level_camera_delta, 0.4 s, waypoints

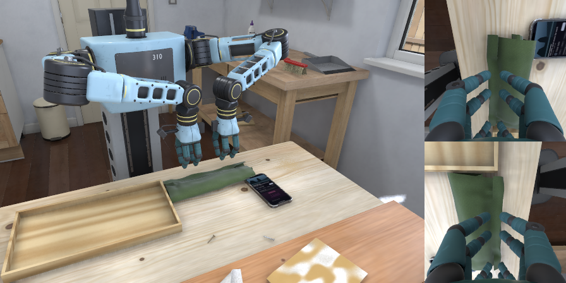R -69 486 790, 0 100 0, -41 0 91, 13, tips 19 -15 131, 19 15 131, -19 15 131, -19 -14 131. L 48 487 841, 0 100 1, 41 0 -91, 13, tips 18 15 131, 19 -15 131, -19 -15 131, -19 14 131. Base. Camera 561, 1 47 88, 100 -1 0

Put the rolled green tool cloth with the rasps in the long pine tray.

R522493464500500500501t500499500i500500500m500500500r500500500 L513493461500500500501t500500500i500500500m500500500r500500500 B500500500
